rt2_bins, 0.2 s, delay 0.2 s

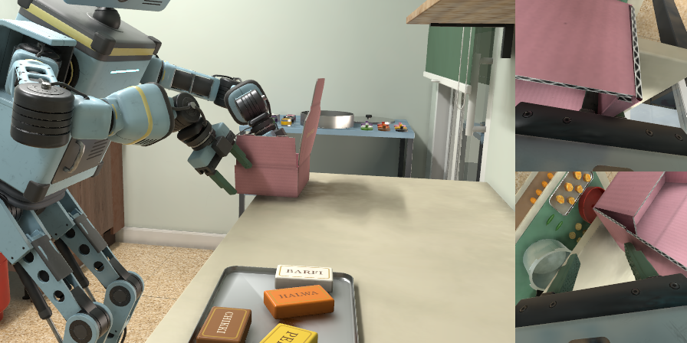R 511 -165 884, 53 43 -73, 28 72 63, 70. L 585 119 843, 53 -3 -85, 2 100 -2, 9. Base. Camera 799 -1396 1168, -19 96 -21, 98 20 2

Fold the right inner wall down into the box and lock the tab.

0 140 143 139 99 132 142 93 128 128 128 128 128 128 251 128 128 128
